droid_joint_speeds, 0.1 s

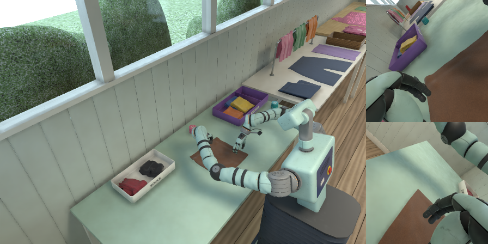R joints 76 53 -52 116 107 -72 13, 457 -30 97, 2 5 -100, 15 99 5, 51, tips 12 7 104, 18 71 105, 4 71 105. L joints 84 32 -43 60 117 -87 -17, 645 40 96, 1 -5 -100, -20 98 -5, 50, tips 12 -8 104, 18 -71 105, 3 -71 105. Torso joints 158. Base. Camera -134 1126 1267, 54 -59 -59, -76 -65 -5

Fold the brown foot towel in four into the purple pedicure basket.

[0.04, -0.25, -0.09, 0.06, 0.08, -0.06, -0.23, 0.36, 0.000, 0.000, 0.000, 0.000, 0.000, 0.000, 0.000, 0.000, 0.000, 0.15, -0.30, 0.04, -0.45, 0.28, -0.35, -0.49, 0.38, 0.000, 0.000, 0.000, 0.000, 0.000, 0.000, 0.000, 0.000, 0.000, 0.000, 0.000, 0.000, 0.00]
